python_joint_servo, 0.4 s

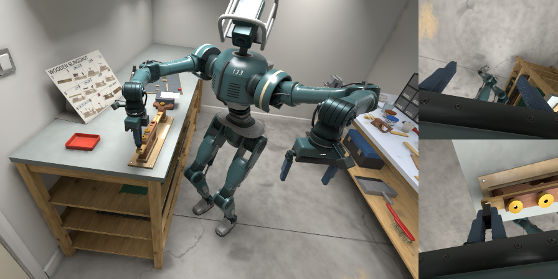R joints 85 11 -79 64 -98 97 100, 555 -40 138, 0 1 -100, -74 -67 -1, 11. L joints 7 109 0 91 -71 97 -134, 353 535 268, -1 0 -100, 71 -71 -1, 110. Torso joints 405. Base. Camera 883 642 690, -60 -55 -58, -72 68 10
right.servo_j([1.492, 0.185, -1.371, 1.120, -1.716, 1.692, 1.753])
right.gripper.move(0.011)
left.servo_j([0.126, 1.904, 0.003, 1.593, -1.239, 1.701, -2.336])
left.gripper.move(0.110)
torso.move(0.405)
base.move(0.000, 0.000, 0.000)

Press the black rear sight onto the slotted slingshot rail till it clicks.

right.servo_j([1.489, 0.176, -1.379, 1.113, -1.723, 1.692, 1.756])
right.gripper.move(0.000)
